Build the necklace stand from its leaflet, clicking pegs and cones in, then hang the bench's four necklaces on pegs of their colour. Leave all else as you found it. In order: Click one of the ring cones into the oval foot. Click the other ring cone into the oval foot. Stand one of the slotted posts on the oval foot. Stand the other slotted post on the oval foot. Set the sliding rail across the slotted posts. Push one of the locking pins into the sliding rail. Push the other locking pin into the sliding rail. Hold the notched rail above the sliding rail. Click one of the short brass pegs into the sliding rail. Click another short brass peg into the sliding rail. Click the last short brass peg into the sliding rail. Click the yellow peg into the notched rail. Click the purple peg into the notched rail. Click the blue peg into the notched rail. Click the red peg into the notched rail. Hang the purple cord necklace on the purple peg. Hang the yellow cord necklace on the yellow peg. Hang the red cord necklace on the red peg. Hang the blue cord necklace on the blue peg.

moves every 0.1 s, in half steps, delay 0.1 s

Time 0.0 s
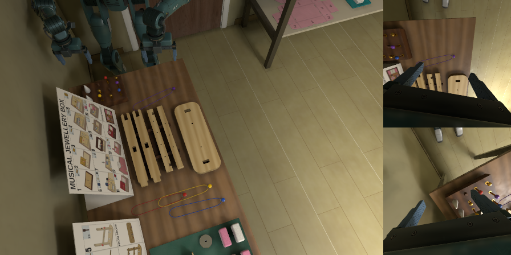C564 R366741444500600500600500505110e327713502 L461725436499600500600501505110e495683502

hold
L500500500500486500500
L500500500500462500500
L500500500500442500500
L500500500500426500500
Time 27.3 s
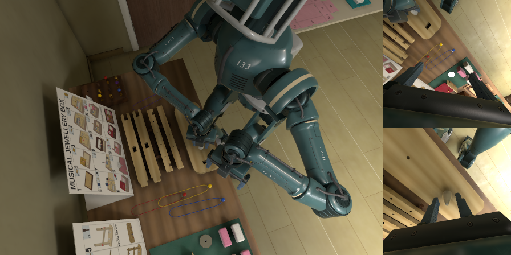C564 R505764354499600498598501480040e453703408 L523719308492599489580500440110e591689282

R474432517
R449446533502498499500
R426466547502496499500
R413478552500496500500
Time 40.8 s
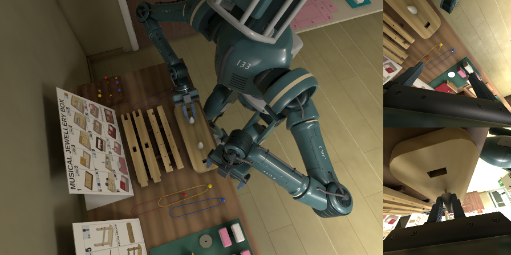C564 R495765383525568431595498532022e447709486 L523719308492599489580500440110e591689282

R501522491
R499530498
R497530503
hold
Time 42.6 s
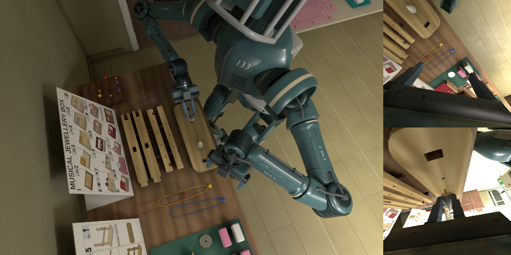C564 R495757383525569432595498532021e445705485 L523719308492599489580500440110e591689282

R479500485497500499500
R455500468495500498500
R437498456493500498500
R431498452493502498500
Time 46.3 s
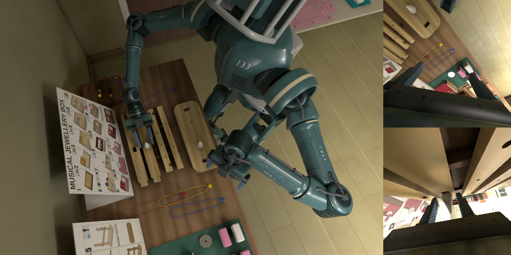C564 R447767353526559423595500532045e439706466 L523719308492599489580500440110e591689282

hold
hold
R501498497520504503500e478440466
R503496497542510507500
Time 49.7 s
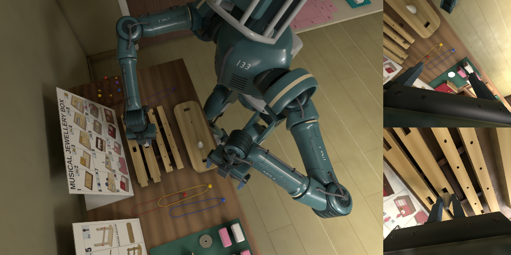C564 R448761355500600499600500505022e441673422 L523719308492599489580500440110e591689282

R574476546502512499500e501454519
R588482553500514500500
R593486556500514500500
R594486558502514499500
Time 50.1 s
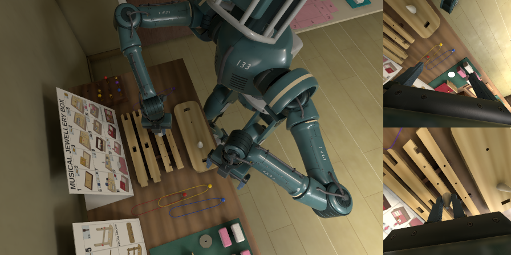C564 R468755367499600499600501495022e442662427 L523719308492599489580500440110e591689282

R594486558502516499500e510468498
R593486556500516500500e513468490
R590486553499514498500e518470484
R582492549501512497500e517480478
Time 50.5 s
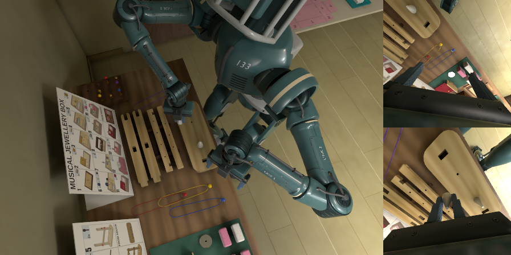C564 R485752378499600500599501485022e444657426 L523719308492599489580500440110e591689282

R554512532502508499500e511502474
R525528514500504500500
R509524505
hold
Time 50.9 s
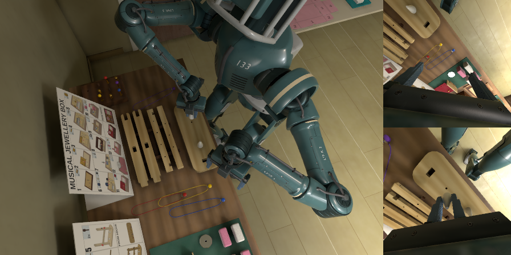C564 R495755384500600500598500480022e446656421 L523719308492599489580500440110e591689282

hold
hold
R499518503
R500538506499502503500
R500540506
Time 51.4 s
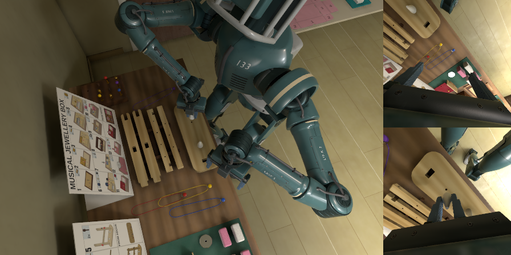C564 R495757384500600500598500480022e446658420 L523719308492599489580500440110e591689282

R499530503
R497522499
R497516497
hold
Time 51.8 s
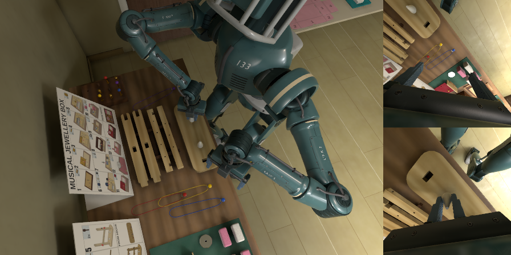C564 R495764385499600499598501480022e446663417 L523719308492599489580500440110e591689282

R500502500
R500500500
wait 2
R499502498
R499504498
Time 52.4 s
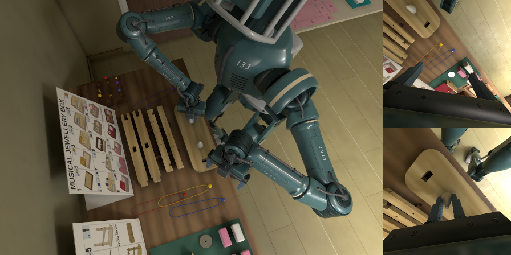C564 R495766385499600499598501480022e446664417 L523719308492599489580500440110e591689282

R499506498
R499506498
R499508498
R499508498
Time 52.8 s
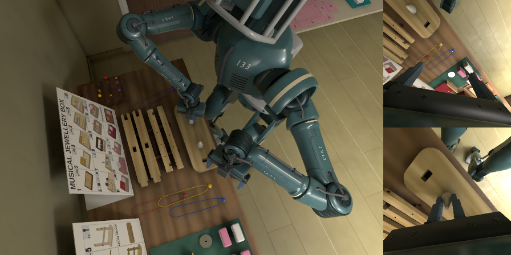C564 R495767384499600499598501480022e446664416 L523719308492599489580500440110e591689282

R499506498
hold
hold
hold
R500510500
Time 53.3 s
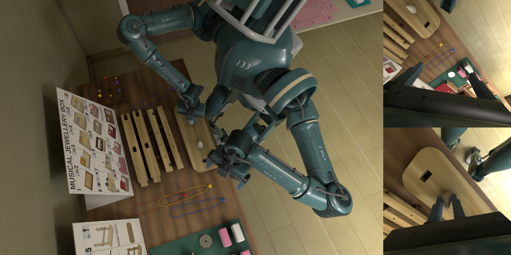C564 R495768384499600499598501480022e446665416 L523719308492599489580500440110e591689282

R501522502
R500528504e506516487
R500536504e507524484
R500538504
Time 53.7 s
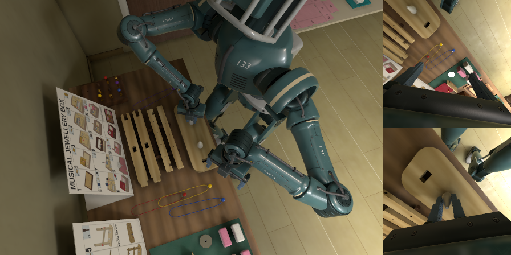C564 R495769384499600499598501480022e446665415 L523718308492599489580500440110e591688282

hold
R497502499500500500500
hold
R499502498
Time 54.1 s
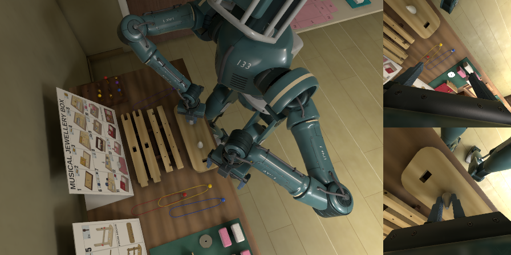C564 R495769384499600498598501480022e446665416 L523719308492599489580500440110e591689282

hold
hold
R501502502500500500518
hold
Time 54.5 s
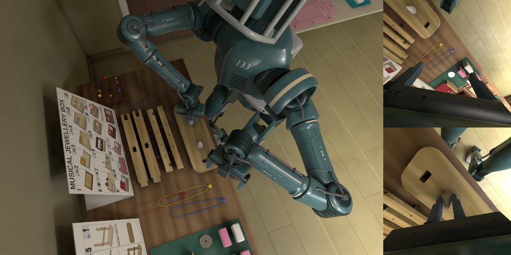C564 R495769384499600498598501480023e446666416 L523719308492599489580500440110e591689282

R500500500
hold
hold
hold
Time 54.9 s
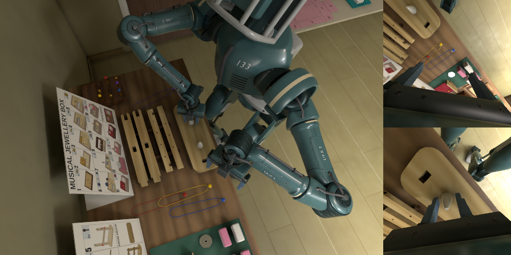C564 R495769384499600498598501480040e446666416 L523719308492599489580500440110e591689282

R500472500
R500444500500502500509
R495434493500510496500
R489442487502522488500e489464543
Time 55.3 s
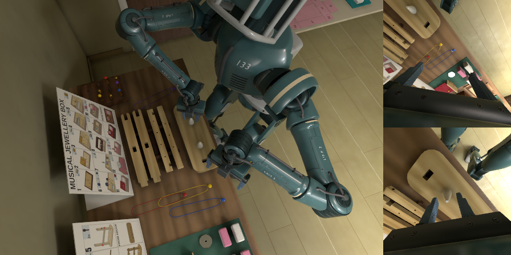C564 R495761384499600498598500478048e446661418 L523719308492599489580500440110e591689282

R480462476502540482500
R473482465501556476500
R470494462502562471500
R468498463502562471500
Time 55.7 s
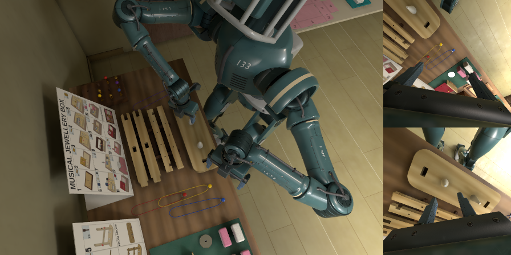C564 R490754378513599497584487447049e442659428 L523719308492599489580500440110e591688282

R468500463502562471500e482528537
R466500462500564472500
R466500462500564474500
R466498462502562473500
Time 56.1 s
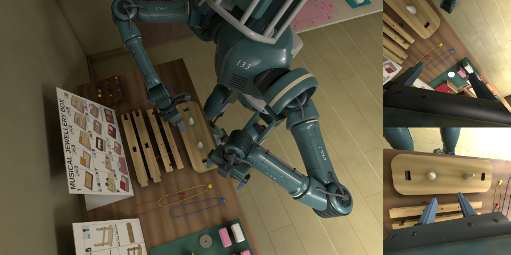C564 R481754369532593486540473413049e437667438 L523719308492599489580500440110e591689282

R464498463502562471500
R462500463500562472500
R461502462500562474500e495520519
R461502462502562473500e496514517
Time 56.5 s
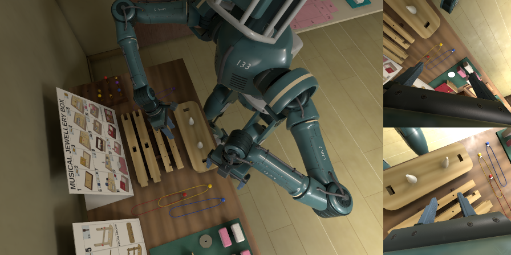C564 R474753362540587471496470405049e435672443 L523719308492599489580500440110e591689282

R459502460502562473500e497516510
R457506461500562472500e498516507
R457512461500564472500e499516503
R456516459502564473500e499514498
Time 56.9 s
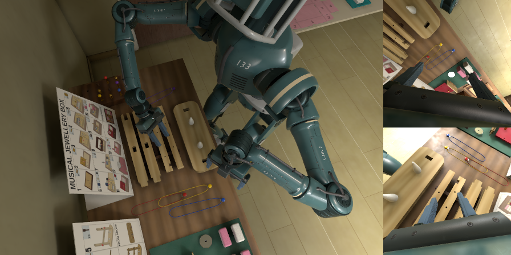C564 R464755352539578450441479422049e435677445 L523719308492599489580500440110e591689282

R455522458502562473500
R457532457502560473500 L500502500
R460534460501554476500
R468530468499546481500
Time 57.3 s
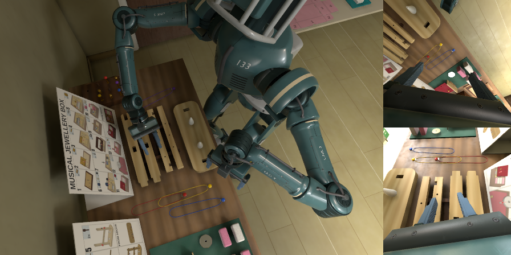C564 R456760344530572438413494451049e435680443 L523719308492599489580500440110e591689282

R481518484501526491500
R494506496501508497500
hold
hold
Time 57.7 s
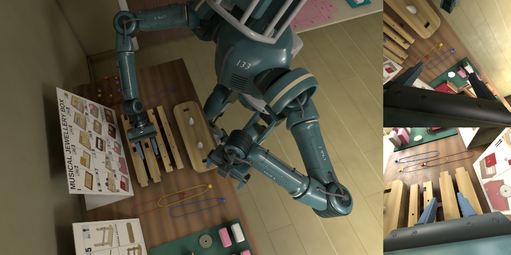C564 R452763340524571434406500466049e435681439 L523719308492599489580500440110e591689282

R507514486
R512528471501500502500
R513534469
R510530470
